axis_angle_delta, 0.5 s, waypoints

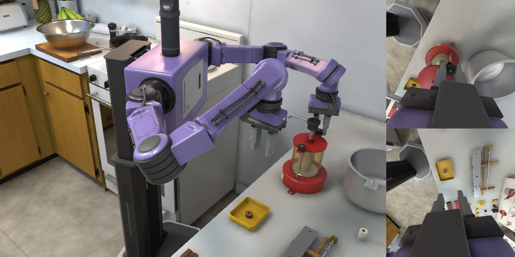R 417 -247 1101, 0 0 -100, 93 -37 0, 34. L 559 79 1003, 0 0 -100, 99 10 0, 23. Base. Camera 528 -1101 1662, -29 81 -51, 94 34 0

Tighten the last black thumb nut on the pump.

right position: 0.0 0.0 0.0
left position: 0.0 0.0 0.1; rotation: 0.00 0.00 1.00 24.5; gripper: 3.8
base: 0.0 0.0 0.0
